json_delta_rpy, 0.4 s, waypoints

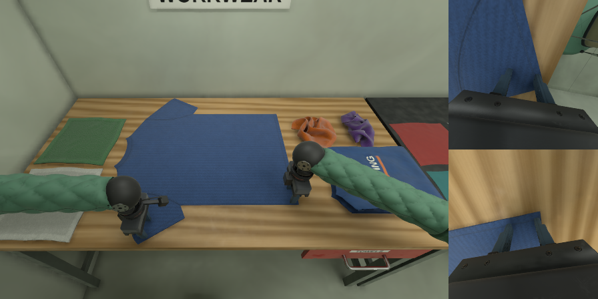R 539 -241 814, 0 0 -100, -100 0 0, 45. L 419 252 814, 0 -1 -100, -100 -1 0, 45. Base. Head 0 48. Camera 137 1 1504, 66 0 -75, 0 -100 0

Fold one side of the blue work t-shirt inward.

{"right": {"position": {"x": 9.3, "y": 0.0, "z": -3.2}, "rotation": {"roll": 0.0, "pitch": 0.1, "yaw": 0.0}, "grip": 0.23}, "left": {"position": {"x": 9.7, "y": 0.2, "z": -2.1}, "rotation": {"roll": 0.2, "pitch": 0.1, "yaw": -0.1}, "grip": 0.23}, "base": {"forward": 0.1, "left": 0.0, "turn_left": 0.0}}
